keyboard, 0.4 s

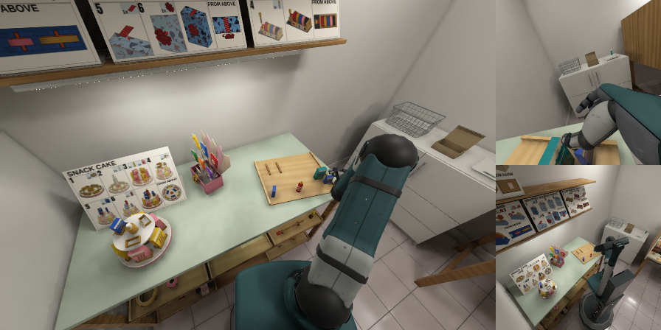R 475 666 593, -12 48 87, 99 0 13, 32, tips 15 15 124, 15 79 126, 6 43 74. Base. Head -3 46. Camera 784, 0 72 69, 100 0 0

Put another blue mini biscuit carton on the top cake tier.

> a8 f41 s3 q1 z3
